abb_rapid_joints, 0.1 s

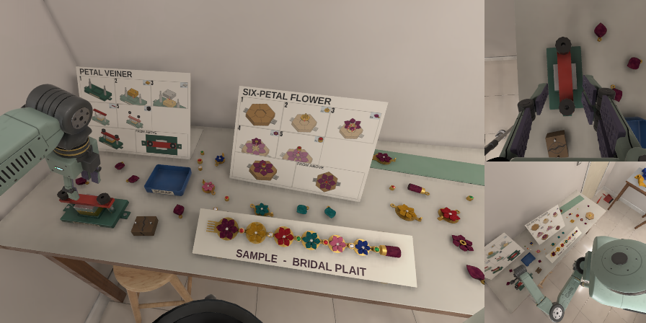R joints -72 100 81 109 99 96 -92, 718 206 135, 20 31 -93, 83 -56 -1, 50. Torso joints 617. Base. Camera 231 -32 569, 66 -28 -70, -39 -92 0
MoveAbsJ [-72.3,100.4,81.1,109.4,99.0,96.4,-92.1], vmax, fine, tool0;
g_MoveTo 50.0;
Set_torso [616.7];
Set_base [0.0,0.0,0.0];

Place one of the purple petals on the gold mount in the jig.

MoveAbsJ [-65.7,100.5,83.0,99.9,100.3,95.1,-88.7], vmax, fine, tool0;
Set_base [0.0,-0.1,0.0];
